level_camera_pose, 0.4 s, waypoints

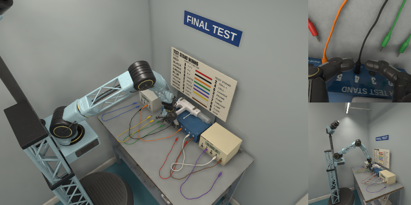R 81 1278 1077, 7 100 7, -72 -1 70, 20, tips 0 -23 158, 30 124 157, 0 20 160, -30 125 157. Camera 1326, -3 69 72, 100 4 0
R520820519507600507428499570020t500500500i500500500m500500500r500500500

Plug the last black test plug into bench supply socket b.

R518802521507600507429499570020r500500499
